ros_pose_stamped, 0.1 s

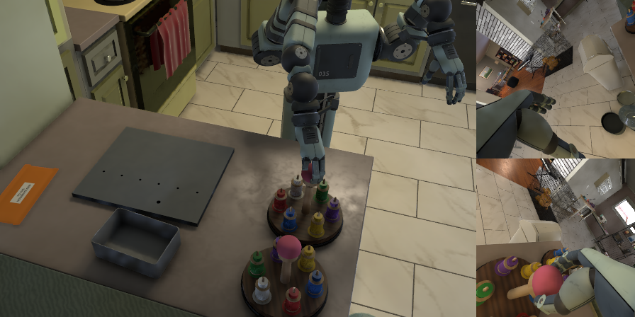R 602 -181 171, 0 0 -100, 100 7 0, 45, tips 13 10 104, 20 69 105, 6 67 105, -8 36 47. L 446 168 280, 0 0 -100, -96 -29 0, 81, tips 13 10 103, 18 -89 104, 3 -89 105, -11 -90 102. Base. Camera 1383 -436 910, -75 7 -66, 9 100 0
right_pose: {position: {x: 0.6017, y: -0.1811, z: 0.1709}, orientation: {x: -0.682, y: -0.732, z: 0.000, w: 0.001}}
right_gripper: {position: 0.0451}
right_thumb: {thumb_x: 0.0129, thumb_y: 0.0104, thumb_z: 0.1045}
right_index: {index_x: 0.0198, index_y: 0.0688, index_z: 0.1052}
right_middle: {middle_x: 0.0055, middle_y: 0.0674, middle_z: 0.1052}
right_ring: {ring_x: -0.0084, ring_y: 0.0355, ring_z: 0.0469}
left_pose: {position: {x: 0.4463, y: 0.1685, z: 0.2804}, orientation: {x: 0.804, y: -0.595, z: 0.001, w: 0.001}}
left_gripper: {position: 0.0806}
left_thumb: {thumb_x: 0.0126, thumb_y: 0.0103, thumb_z: 0.1033}
left_index: {index_x: 0.0177, index_y: -0.0890, index_z: 0.1043}
left_middle: {middle_x: 0.0034, middle_y: -0.0895, middle_z: 0.1053}
left_ring: {ring_x: -0.0106, ring_y: -0.0901, ring_z: 0.1021}
base: {forward: 0.0000, left: 0.0000, turn_left: 0.000}

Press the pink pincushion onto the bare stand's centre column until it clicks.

right_pose: {position: {x: 0.6015, y: -0.1815, z: 0.1711}, orientation: {x: -0.682, y: -0.731, z: -0.001, w: 0.001}}
right_gripper: {position: 0.0304}
right_thumb: {thumb_x: 0.0137, thumb_y: 0.0243, thumb_z: 0.1027}
right_index: {index_x: 0.0190, index_y: 0.0614, index_z: 0.1046}
right_middle: {middle_x: 0.0055, middle_y: 0.0587, middle_z: 0.1034}
right_ring: {ring_x: -0.0084, ring_y: 0.0351, ring_z: 0.0472}
left_pose: {position: {x: 0.4462, y: 0.1682, z: 0.2803}, orientation: {x: 0.804, y: -0.595, z: 0.001, w: 0.001}}
base: {forward: 0.0001, left: 0.0000, turn_left: 0.000}
